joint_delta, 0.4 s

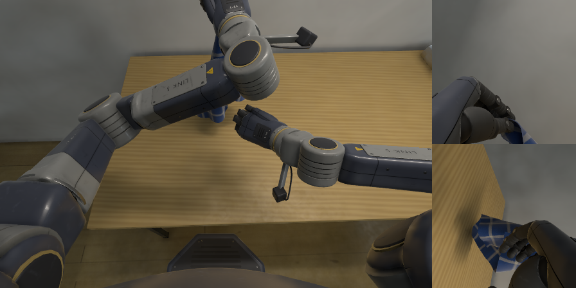R joints 59 76 -118 133 3 -52 21, 424 -108 1002, 68 -20 -70, 34 94 7, 50, tips 15 14 124, 21 79 125, 4 79 125, -12 80 122, -27 82 109. L joints -3 66 -64 97 -28 -100 66, 573 -22 1233, 78 13 -61, -59 -17 -79, 0, tips 15 -44 125, 22 -54 127, 4 -48 125, -12 -47 122, -28 -49 109. Torso joints 635. Base. Head 0 60. Camera 100 -1 1479, 50 0 -87, 0 -100 0

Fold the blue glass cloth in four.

R499502502501503499500499t500500500i500499500m500500500r500500500 L534584414500598465579500t506457476i496525488m501511493r500499500l500499500 T499 B500500500 E500500
